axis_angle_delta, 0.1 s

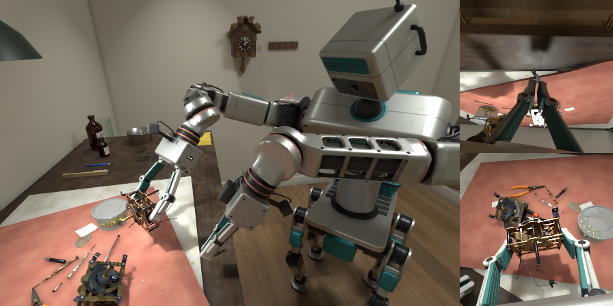R 837 -343 120, 69 -10 -71, -13 -99 1, 87. L 814 -165 67, 36 -41 -84, 82 57 7, 6. Camera 1085 111 468, -72 -56 -41, -61 79 -2

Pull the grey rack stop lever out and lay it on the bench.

right position: 0.1 -0.2 -0.2; rotation: 0.00 0.00 -1.00 8.0; gripper: 7.8
left position: 0.4 0.1 -2.1; rotation: -0.24 0.43 0.87 7.4; gripper: 0.0
